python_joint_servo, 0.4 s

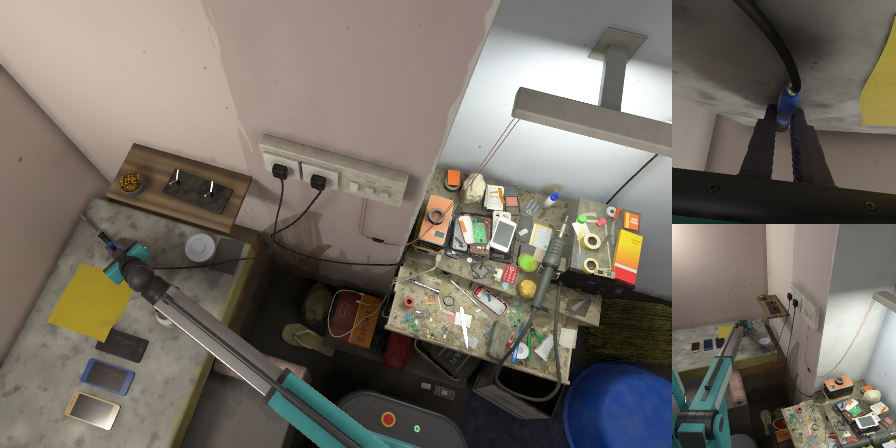R joints -71 84 370 -9 -29 11, 428 1040 563, 34 75 -57, -91 41 0, 15. Torso joints 282. Camera 134 214 2075, 36 11 -93, 30 -96 0
arm.servo_j([-1.241, 1.473, 0.370, -0.165, -0.511, 0.200])
arm.gripper.move(0.015)
torso.move(0.282)

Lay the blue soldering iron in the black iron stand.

arm.servo_j([-1.240, 1.509, 0.352, -0.139, -0.545, 0.169])
arm.gripper.move(0.000)
